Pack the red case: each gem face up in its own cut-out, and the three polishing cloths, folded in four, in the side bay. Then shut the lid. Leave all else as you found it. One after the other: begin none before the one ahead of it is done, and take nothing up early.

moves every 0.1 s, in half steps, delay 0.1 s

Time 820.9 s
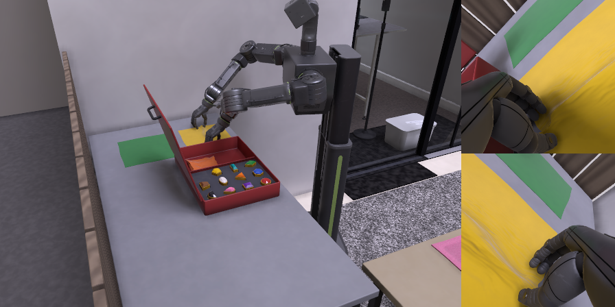C531 R457736720499600500407499464025t512516605i518553606m503553605r489551603l477553592e527651767 L476736669499600500593501536023t512482605i517446606m503447605r489450602l476448592e503656611

R501514502t501507500i500493500m500495500r500494500l500495500 Lt500494500i500507500m500505500r500506500l500505500
Rt500508499i500493499m500495500r500494500l500495500 L502512499t500493500i500507500m500505500r500505500l501505500
Rt500508499i500492499m500495500r500494500l500495500 Lt500493500i500507500m500505500r500505500l501505500
R501512502t500507500i500493499m500495500r500494499l500495500 Lt500493500i500508499m500505500r500506500l500505500
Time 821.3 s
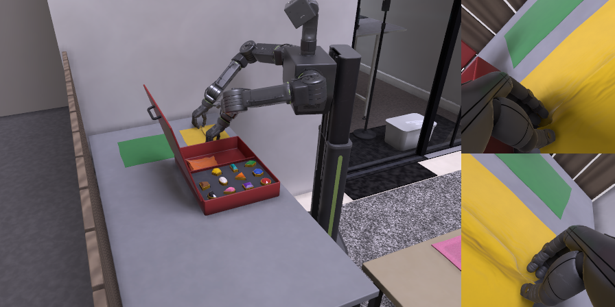C531 R457736720499600500407499464010t512523604i518545606m503546605r489543603l477547592e527651767 L476736669499600500593501536011t512477605i517453606m503453605r489456602l477454592e503656611

Rt500505500i500494499m500495500r500495499l500495500 Lt500492500i500508498m500505500r500505500l500505500
R503512500t500505500i500495498m500495500l500495500 Lt500493500i500507498m500505500l500505500
Rt500506500m500495500 Lt500497500m500505500
Rt500503500i499499500m500499500l501498500 Lt501492498m500502499
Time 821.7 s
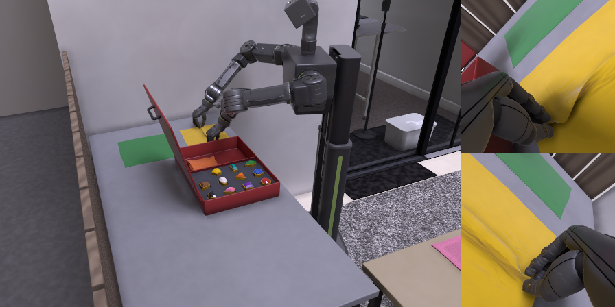C531 R457736720499600500407499464001t512526605i518540605m503541606r489539602l476541592e527651767 L476736669499600500593501536001t512473606i518459605m503459606r489461602l477460592e503656611

Rt501508498i499496499m500499499 Lt501486496i499507497m501503498
Rt501513496i499493497m500497498 Lt502483495i499508497
Rt501513496 L499512498
hold
